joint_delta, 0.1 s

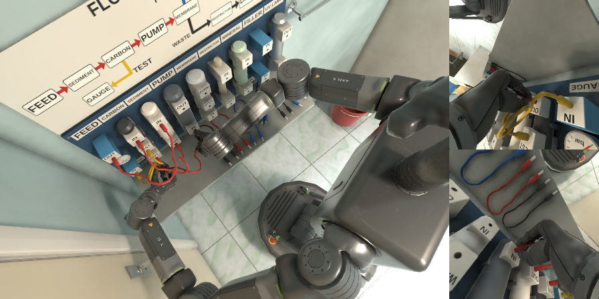R joints 77 -4 -94 74 -136 82 84, 548 86 141, 94 -4 -33, -33 -6 -94, 2, tips 13 35 124, 26 52 126, 5 51 126, -10 41 62, -21 40 56. L joints 47 53 -51 76 -66 54 -19, 582 269 143, 79 -60 -12, 44 42 79, 0, tips 11 -42 123, 25 -51 126, 6 -53 125, -10 -41 64, -21 -40 58. Torso joints 378. Base. Camera 150 280 972, 31 -23 -92, -78 -61 -11

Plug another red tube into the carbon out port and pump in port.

R501501499507499506505514t502494500i499512499m501513499r500499503l500499503 L499501500507498493504518t504513501i500486501m501488500r500500501l500500501 B500500500
